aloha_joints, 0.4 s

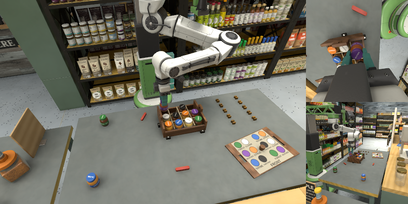R joints -64 77 104 136 -71 -90 16, 583 -20 129, 0 0 -100, -100 0 0, 35. Torso joints 507. Base. Camera 1214 -148 689, -75 9 -66, 17 98 -7
[-1.111, 1.336, 1.811, 2.379, -1.239, -1.577, 0.277, 0.37, 0.507, 0.000, 0.000, 0.000]

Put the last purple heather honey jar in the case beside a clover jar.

[-1.123, 1.292, 1.901, 2.337, -1.146, -1.536, 0.304, 0.00, 0.507, 0.000, 0.000, 0.000]
